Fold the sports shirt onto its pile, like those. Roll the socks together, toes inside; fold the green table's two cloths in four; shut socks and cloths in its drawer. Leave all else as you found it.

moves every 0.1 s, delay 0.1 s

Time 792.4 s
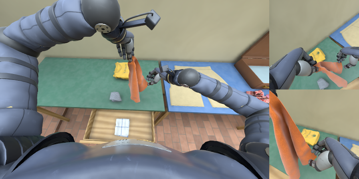C558 R522605331445584498497500600022t515528624i521565625m504565625r487565622l472568609e622582274 L496564332509600499486500401000t515460626i522450626m504449626r487453622l473451609e411539315 E503558

R504504500500500503500t500495500i500505500m500505500r500506500l500505500
R504504500
R502502500500500501500i500503500
hold
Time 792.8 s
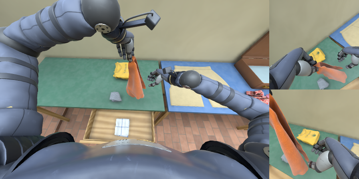C558 R524607331443582498497500600031t515524624i521570625m504570625r487571622l472573609e624582271 L496564332509600499486500401000t515460626i522450626m504449626r487453622l473451609e411539315 E503558

R500500500
hold
hold
hold
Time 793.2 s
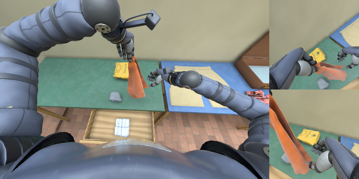C558 R524607331443582498497500600032t515523624i521570625m504571625r487572622l472573609e624582270 L496564332509600499486500401000t515460626i522450626m504449626r487453622l473451609e411539315 E503558

hold
hold
hold
hold
